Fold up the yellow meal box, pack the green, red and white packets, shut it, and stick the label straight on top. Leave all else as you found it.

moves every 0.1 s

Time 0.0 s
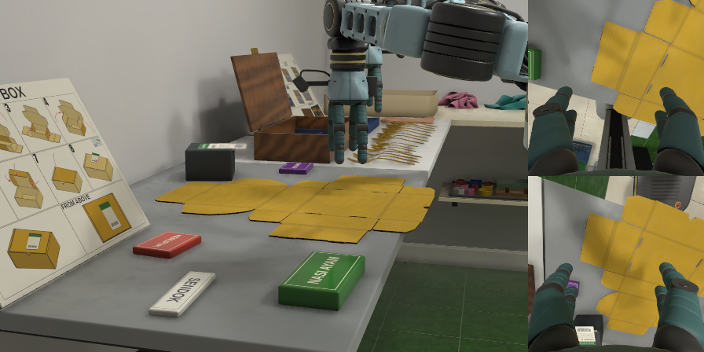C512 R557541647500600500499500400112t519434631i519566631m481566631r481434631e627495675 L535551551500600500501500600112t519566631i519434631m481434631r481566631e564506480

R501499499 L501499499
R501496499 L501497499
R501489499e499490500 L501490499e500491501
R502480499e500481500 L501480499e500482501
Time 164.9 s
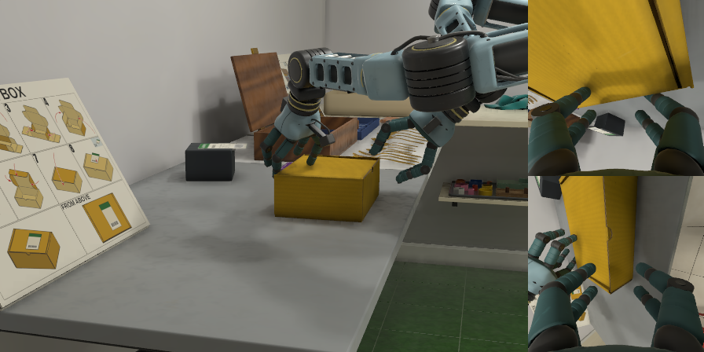C512 R559561578433570522567571478052t519466631i519534631m481534631r481465631e600486633 L513564598483584551420519443068t518544631i519459630m481463631r481536631e562517505

L498481502t501502500i500496501m500492500r500508500
L498479502t500505500i500492501m500489500r500511500
L500484501t500505500r500509500
Li500495500
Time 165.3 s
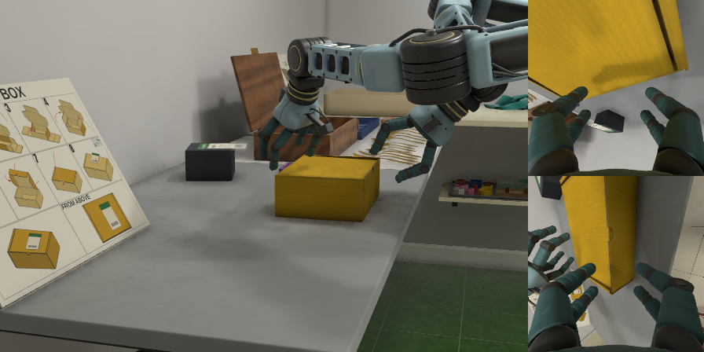C512 R559561579433570522567571478052t519466631i519534631m481534631r481466631e600485633 L512560599483585550420518442075t519547631i519455631m481455631r481544631e562514506

hold
hold
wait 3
L502499501
hold
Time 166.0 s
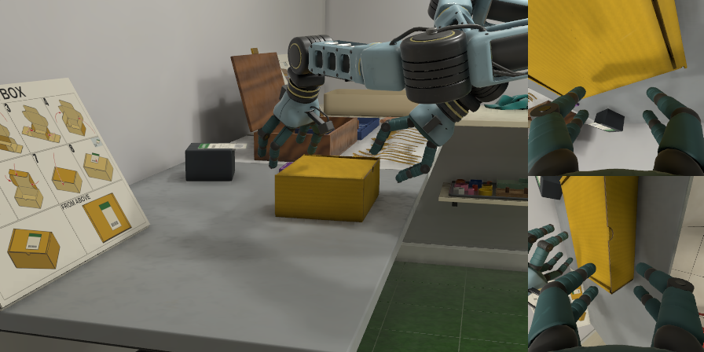C512 R559561579433570522567571478052t519466631i519534631m481534631r481466631e600485633 L512559599482585550421517442080t519548631i519452631m481452631r481548631e562514506

hold
hold
R502485512t500505500i500495500m500495500r500505500 L507489490493510504500t500494500i500505500m500506500r500495500
R502472525500499500500 L513480480486520508500t500488500i500511500m500512500r500489500
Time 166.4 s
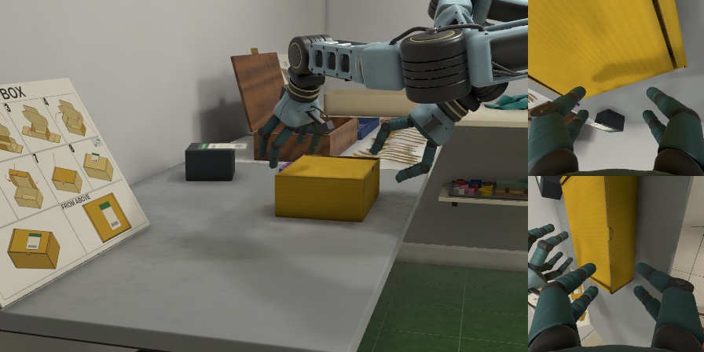C512 R559560579433570522567571478051t519467631i519534631m481533631r481467631e601485634 L512558598483586549419516443079t519547631i519452631m481453631r481547631e562514506

R492471540500497500500t500502500i500497500m500498500r500502500e520477543 L517474472481527511500t500488500i500511500r500489500
R481480549500496500500t500506498i500490498m500490498r500510498e523483547 L519475469479529512500t500488500i500511500m500511500r500489500
R470490555500495500500t500503499i500496499m500496499r500504499e525490548 L519479468478530512500t500488500i500511500m500512500r500489500
R464496558500494501500t500507499i500491499m500491499r500509499e526497546 L519484468477530512500t500489500i500512500m500512500r500488500
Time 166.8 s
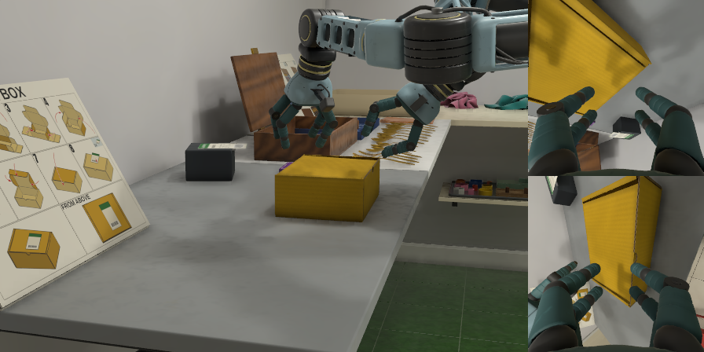C512 R554553593432571519568571481036t519473630i519526630m481526630r481474630e608479648 L518550589484592535405494470050t519532631i519465631m481466631r481534631e561507501

R462498559500494501500t500498501i500503501m500503501r500497501e526500543 L519488468477531512500t500495500i500510500m500505500r500490500
R462499559500494501500e525503538 L520491468477531512500t500496500i500506500m500506500r500494500
R462499559500494501500e523505532 L520493467477530511500i500503499m500504499r500497499
R461499559501493501500e521506527 L520495469478529511500t500493499i500508498m500510498r500492498
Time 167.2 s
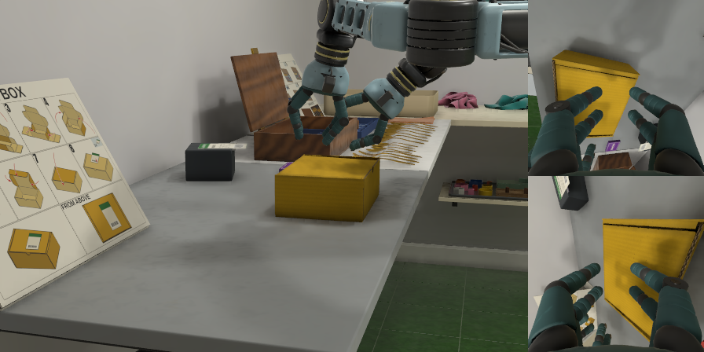C512 R541553612430570514569571485040t519472631i519528631m481527631r481472631e616479662 L524547578479596517403478507034t519525631i519474631m481474631r481525631e561502497

R461499559501493501500e518506522 L514496477484521507500t500499500i500501500m500502500r500499500
R461499559500493501500e515514521 L508498487t500501500
R461500559500494501500e512517518 Lm500497501
R460500560500494501500e507518513 L502500498498501500500i500499500
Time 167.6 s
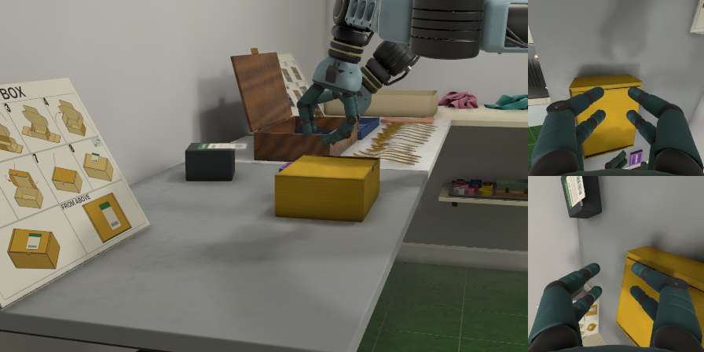C512 R527553631429570509570571491041t519471631i519528631m481528631r481471631e621482669 L527546572475597508407474527031t519524631i519476631m481477631r481524631e562500494

R461500560500494500500e502519508
R462499560500494499500e497518503
R463498560500494497500e490519497
R464497557500494495500
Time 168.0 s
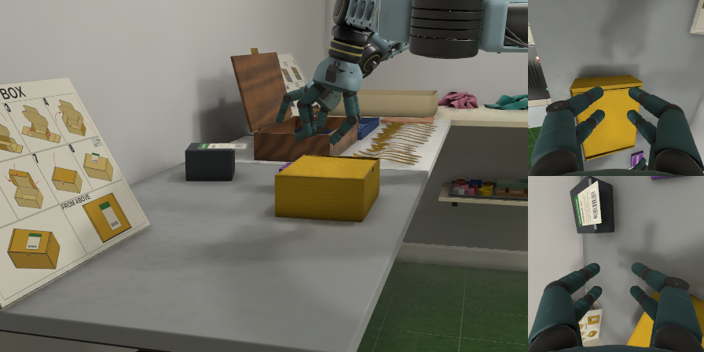C512 R514553651431572504572569496041t519471631i519528631m481528631r481471631e621488671 L527546572475597507407474528032t519524631i519476631m481476631r481524631e562499494

R474497540
R486498521
R496499506500499500500
hold
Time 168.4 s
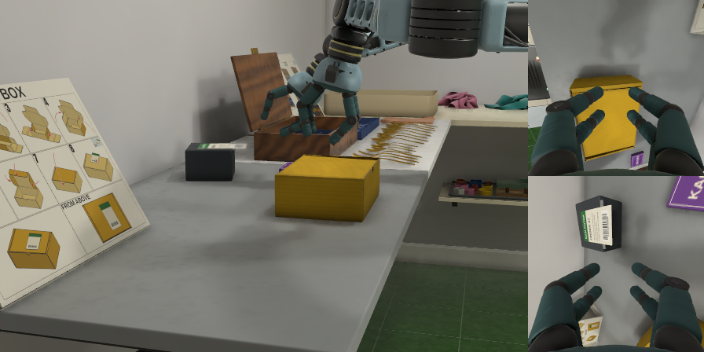C512 R507553661433574501574567499041t519471631i519528631m481528631r481471631e618492669 L527546572475597507407474528032t519524631i519476631m481476631r481524631e562499494

hold
hold
hold
hold
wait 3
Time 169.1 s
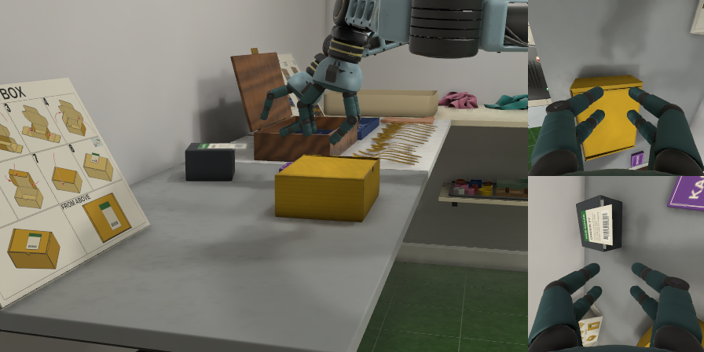C512 R507553661433574501574567499041t519471631i519528631m481528631r481471631e618492669 L527546572475597507407474528032t519524631i519476631m481476631r481524631e562499494

B503498500
R501499499 B513492500
L500500501 B525483500
B534477500
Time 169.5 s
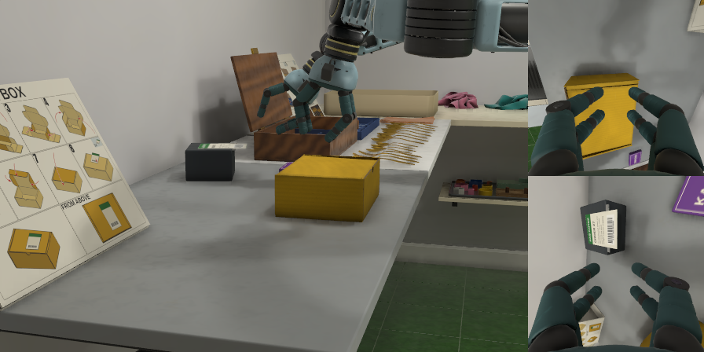C512 R504551665433574502574567499041t519471631i519528631m481528631r481471631e614492673 L524546576475597508407474528032t519524631i519476631m481476631r481524631e558499500

B537476500
R501500502 B533479500
B522485500
hold
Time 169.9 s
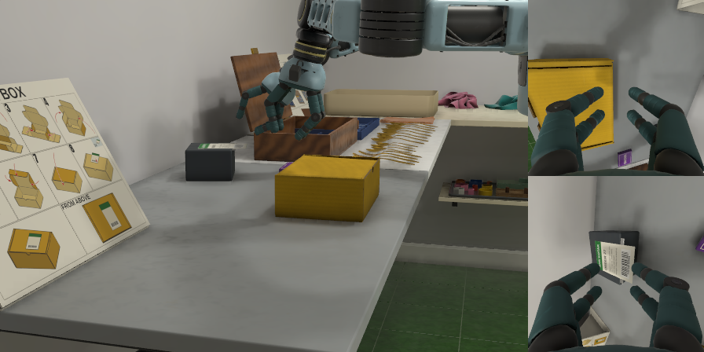C512 R492554680433575501575567498041t519471631i519528631m481528631r481471631e605492686 L512547591476597506407475528032t519524631i519476631m481476631r481524631e548499512

hold
hold
hold
hold
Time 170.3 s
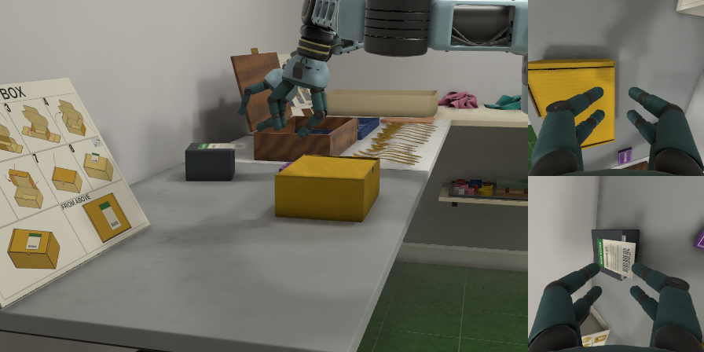C512 R494552678433574501574567499041t519471631i519528631m481528631r481471631e604492686 L514546589475597507407474528032t519524631i519476631m481476631r481524631e548499512

hold
hold
hold
hold
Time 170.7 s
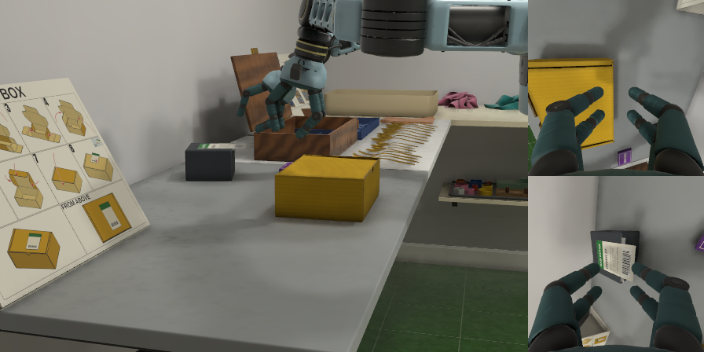C512 R493553679433574501574567499041t519471631i519528631m481528631r481471631e604492687 L513546590475597507407474528032t519524631i519476631m481476631r481524631e548499512

hold
hold
R501513500
R501523500
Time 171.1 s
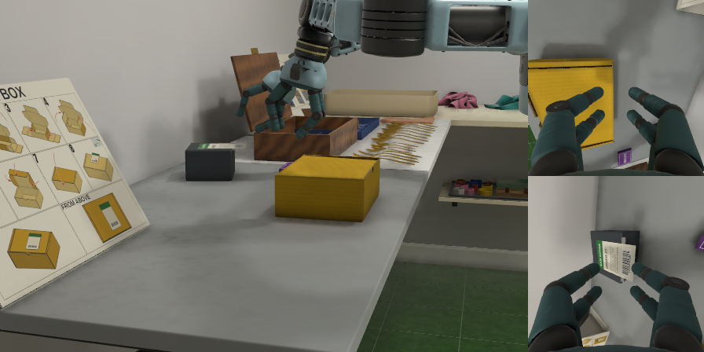C512 R493553679433574501574567499041t519471631i519528631m481528631r481471631e604492686 L513546590475597507407474528032t519524631i519476631m481476631r481524631e548499512

R501522500
R501513500
hold
hold
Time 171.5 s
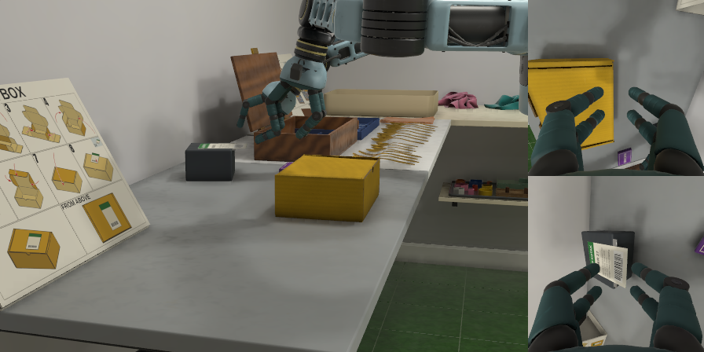C512 R493559679433574501574567499041t519471631i519528631m481528631r481471631e603495686 L513546590475597507407474528032t519524631i519476631m481476631r481524631e548499512

hold
R497513499t500501500i500499500m500499500r500501500
R491525499t500504499i500493499m500494499r500506499
R487527499t500505500i500495500m500496500r500505500
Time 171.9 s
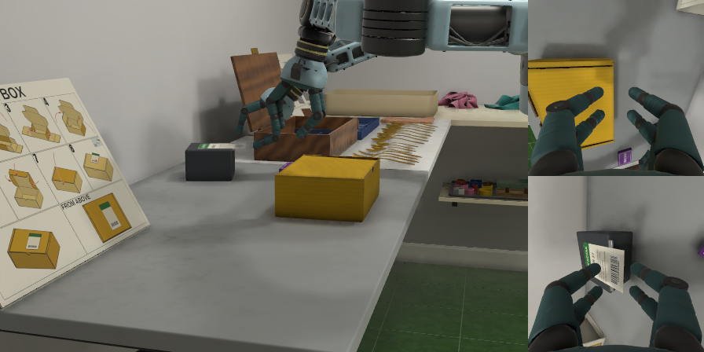C512 R491564679433574501574567499036t519473631i519526631m481526631r481474631e602497684 L513546590475597507407474528032t519524631i519476631m481476631r481524631e548499512

R485518499t500510500i500490500m500490500r500510500
R490507499t500506500i500495500m500495500r500505500
R495499499t500503499i500493498m500494499r500506499
R499496500t500504500i500496500m500496500r500504500
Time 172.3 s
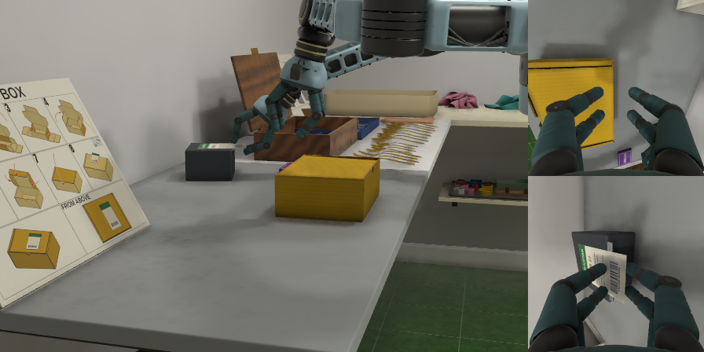C512 R488567679433574501574567499022t519480630i519518630m481519630r481481630e598502680 L513546590475597507407474528032t519524631i519476631m481476631r481524631e548499512

R501496500i500496500
R501497499m500497501r500503501
Rt500504500i500496500m500496500r500504500
Rt500502500i500499500m500498500r500502500
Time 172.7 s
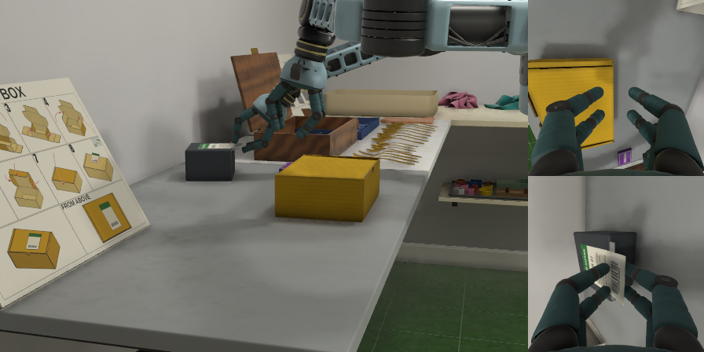C512 R488566679433574501574567499013t519485631i519514631m481515631r481485631e598502680 L513546590475597507407474528032t519524631i519476631m481476631r481524631e548499512

Rt500504499i500495498m500494498r500506498
Rt500504500i500496500m500496500r500504500
Ri500497501
Rt500503501i500498501m500497501r500503501
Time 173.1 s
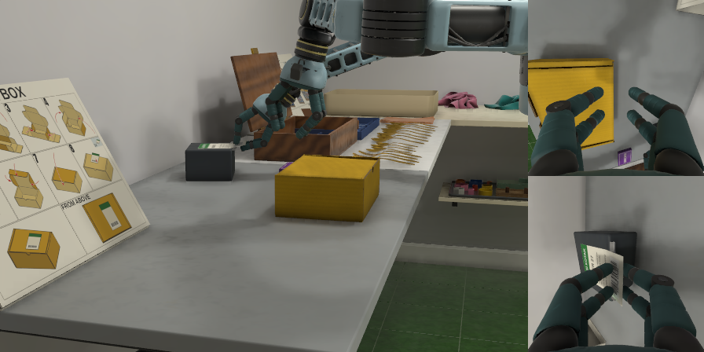C512 R487566679433574501574567499006t519489631i519511631m481511631r481489631e598502680 L513546590475597507407474528032t519524631i519476631m481476631r481524631e548499512

Rt500504501i500497501m500496501r500504501
Rt500505500i500495500m500496500r500504500
Rt500505500m500495500r500505500
Rt500503499i500497499m500497499r500503499
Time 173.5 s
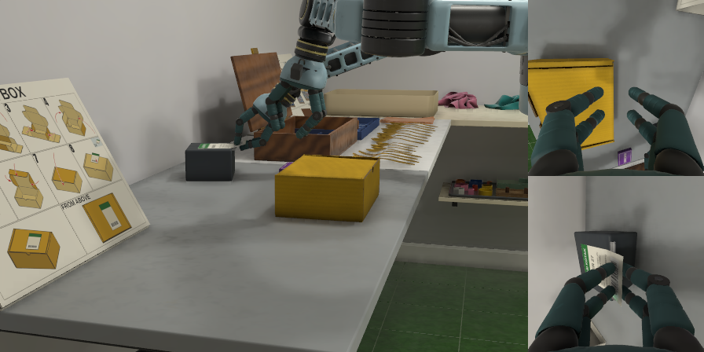C512 R488566679433574501574567499001t519492632i519509632m481509632r481492632e598502680 L513546590475597507407474528032t519524631i519476631m481476631r481524631e548499512

Rt500506497i500492496m500491496r500509496
Rt500510494i500486492m500486492r500515492
R502499500t500511494i500484492m500484492r500516492
R503493500i500486493
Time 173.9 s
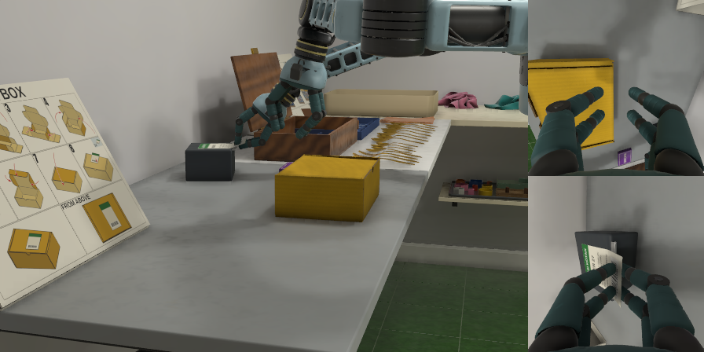C512 R487566679433574501574567499000t519493631i519507630m481506630r481493631e598502680 L513546590475597507407474528032t519524631i519476631m481476631r481524631e548499512

R505485500m500486493r500515492
R508473499500500499500
R510460499500500498500m500488494
R510447499500500497500
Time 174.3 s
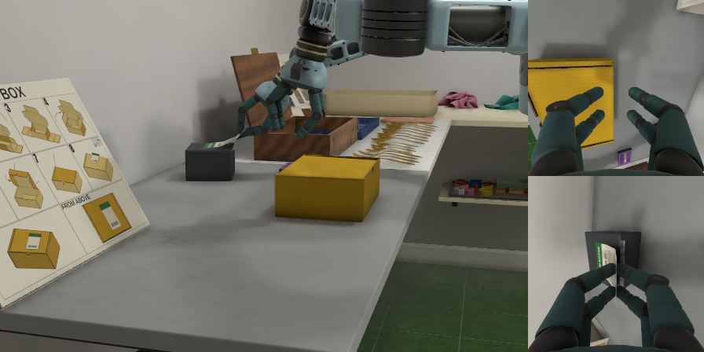C512 R489557679434575501575566499000t519494630i519506630m481505630r481494630e600498682 L513546590475597507407474528032t519524631i519476631m481476631r481524631e548499512

R508442499500500497500
R505455499
hold
R502490499
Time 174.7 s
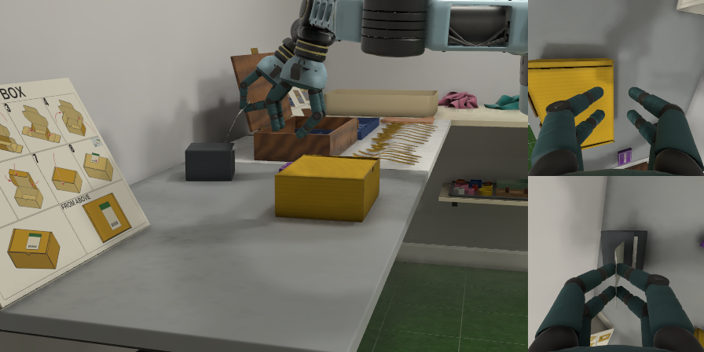C512 R491545679435576502576565499000t519494630i519506630m481505630r481494630e602491684 L513546590475597507407474528032t519524631i519476631m481476631r481524631e548499512

hold
hold
hold
hold
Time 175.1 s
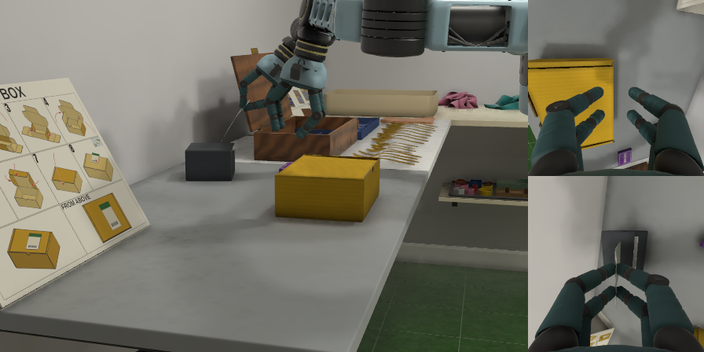C512 R490544679435576501576565499000t519494630i519506630m481505630r481494630e602490684 L513546590475597507407474528032t519524631i519476631m481476631r481524631e548499512

R517496482500503503500
R533494465500505506500e522471513
R547493451500507509500e528465515
R552496445500507509500e524474512
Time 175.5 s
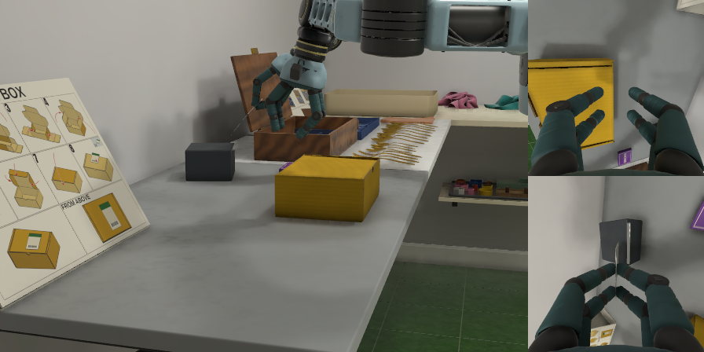C512 R500542669430571506571570495000t519494630i519506630m481505630r481494630e608483688 L513546590475597507407474528032t519524631i519476631m481476631r481524631e548499512

R553499443501507509500e518485509
R551502443501507509500e510493505
R550502444501507509500e503499502
R550502444501507508500e495500496
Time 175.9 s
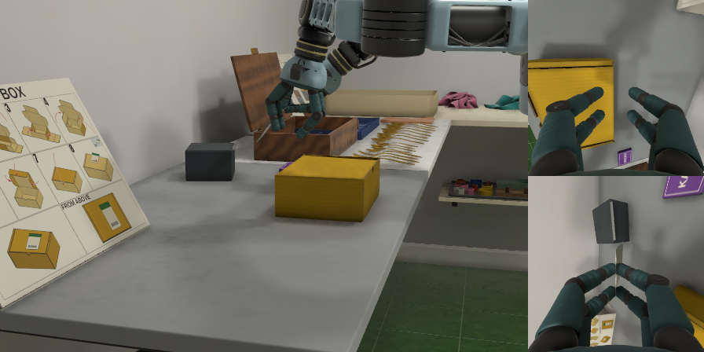C512 R517542651424564513563577491000t519494630i519506630m481505630r481494630e613479690 L513546590475597507407475528032t519524631i519476631m481476631r481524631e548499512

R551502444501507508500e487501490
R551503444501507508500e479501483 L502499501
R550504444501507508500e472502476 L505499513
R548504443501506509500e465504466 L509500527
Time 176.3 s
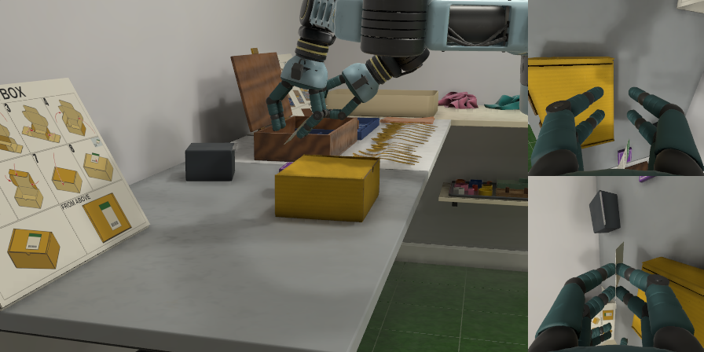C512 R533543633420557520555582487000t519494630i519506630m481505630r481494630e608479686 L514546592475597507407474528032t519524631i519476631m481476631r481524631e548499513

R541507441502506509500e457509455 L512500538
R533510439502504510500e453516442 L513500542
R521514435503503511500e453520432 L514499543
R511516435503501512500e460515422 L513499541
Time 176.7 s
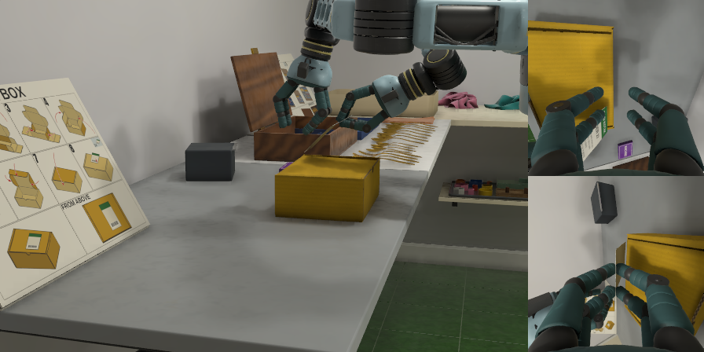C512 R542546616416548525546588487000t519494630i519506630m481505630r481494630e594483669 L517547604476597507407475528032t519524631i519476631m481476631r481524631e547499525

R505512451502500509500e474508438 L510499529
R503507472 L506499516
R503502490500500502500
hold
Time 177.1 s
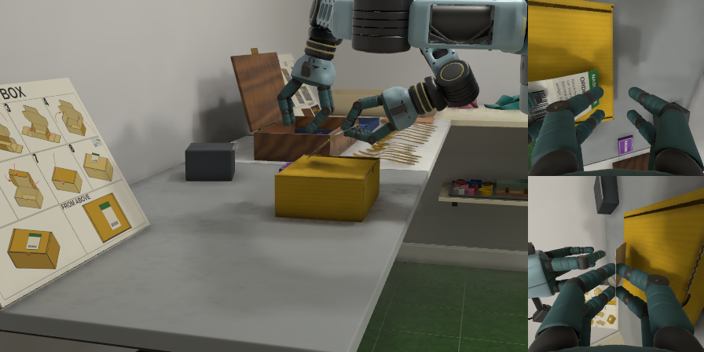C512 R543549604413541526539591488000t519494630i519506630m481505630r481494630e587485653 L519546611475597507407475528032t519524631i519476631m481476631r481524631e547498532

hold
hold
hold
Rt500508497r500515492
R500499501 L501500499
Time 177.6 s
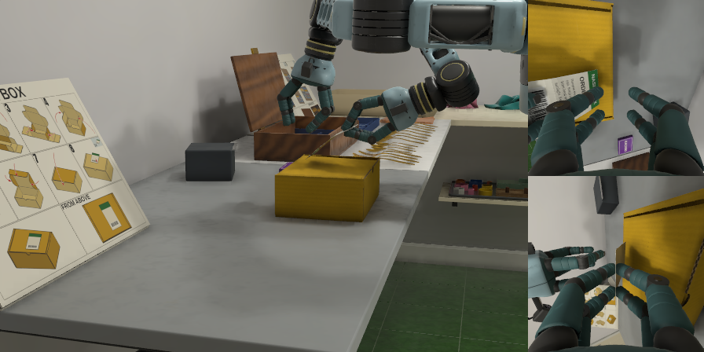C512 R543549604413541526539591488000t519494630i519506630m481505630r481494630e587485653 L519546611475597507407474528032t519524631i519476631m481476631r481524631e547498532

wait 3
L501499500
hold
hold
R500507500 L503506500
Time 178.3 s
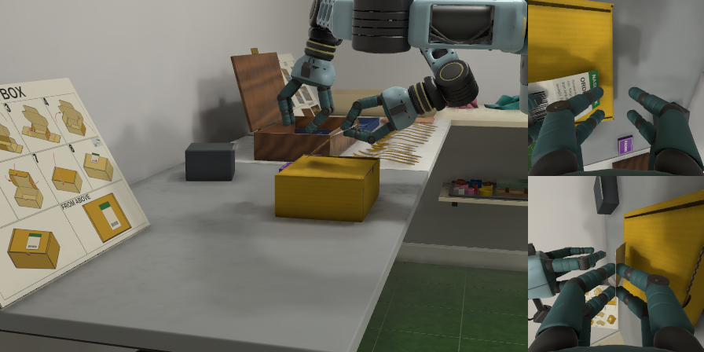C512 R543549604413541526539591488000t519494630i519506630m481505630r481494630e587485654 L519547611475597507407474528032t519524631i519476631m481476631r481524631e547498532

R499514499 L505513500
R501520499500500498500 L506519500
R505521498499500496500 L507521500
R508520498499500495500 L506526500
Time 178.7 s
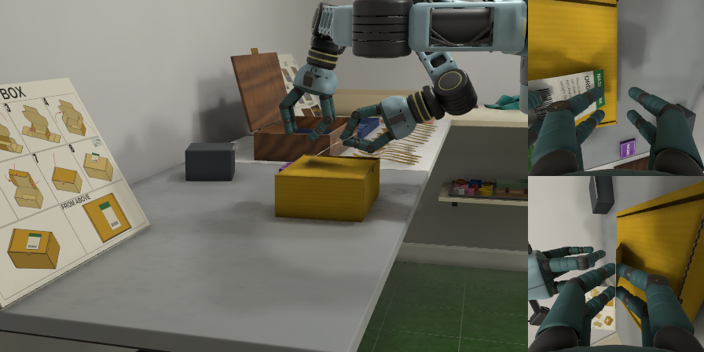C512 R543554604413542526541591488000t519494630i519506630m481505630r481494630e586488652 L520552611475597507407474528032t519524631i519476631m481476631r481524631e547501532

R508517498498500495500 L504530500
R506511498499500496500 L502531499
Rt500506497i500491496m500491496r500512494 L501527500
R502502500t500502499i500497499m500497499r500504498 L501518500
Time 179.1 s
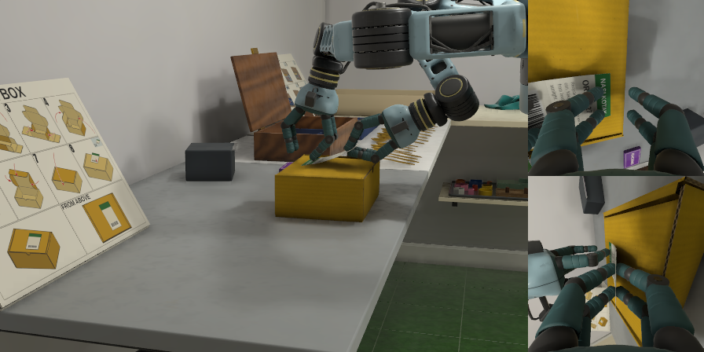C512 R545559603415547526545588487000t519494630i519506630m481505630r481494630e586491652 L521562611475597507407474528032t519524631i519476631m481476631r481524631e547505532

Rt500499500i500501500m500501500r500499500
Rt500497500i500503500m500503500r500497500
Rt500495500i500505500m500505500r500495500 Li500498501
Rt500491500i500509500m500509500r500492500 Lm500497501
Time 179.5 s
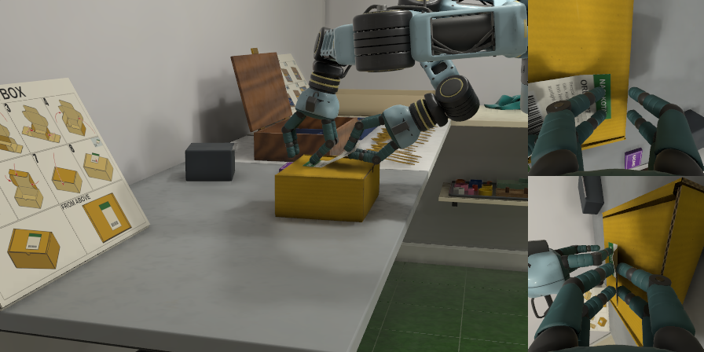C512 R545559603416547526545588487002t519491631i519509630m481509631r481491630e586491652 L521563611476597507407475528030t519524631i519478630m481478630r481524631e547506532

Rt500493500i500507500m500510500 Li500497501m500496501
Rm500509500 Li500496502
Ri500502501m500506500 Lm500495502
hold
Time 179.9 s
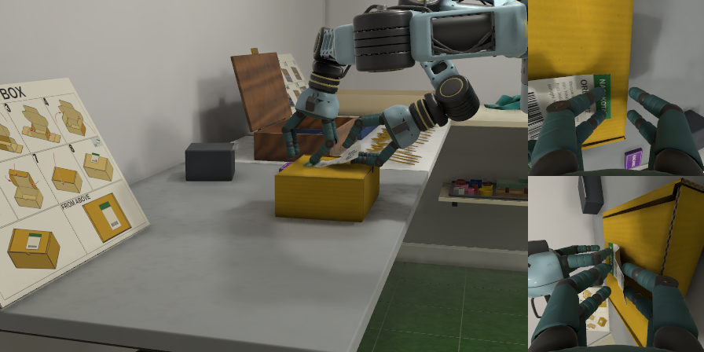C512 R545559603416547526545588487016t519484631i519516631m481519631r481485631e586491652 L521563611476597507407475528030t519524631i519478630m481478630r481524631e547506532

Li500495502m500494502
hold
Rm500499500 Li500494502
Lm500493502
